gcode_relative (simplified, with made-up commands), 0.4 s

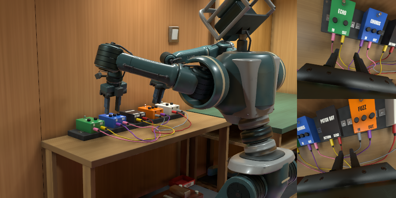R 510 -54 131, 22 11 -97, 1 -99 -12, 20. L 511 224 129, 21 -7 -98, -2 -100 7, 46. Base. Camera -712 1243 465, 69 -70 -18, -71 -70 1

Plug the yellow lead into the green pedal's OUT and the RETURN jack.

T1 G91 G1 X-29.1 Y-63.8 Z31.0 A-4.8 B-5.0 C-0.2 S69.1
T2 G91 G1 X-28.7 Y-17.2 Z29.0 A3.7 B-4.8 C0.1 S69.9
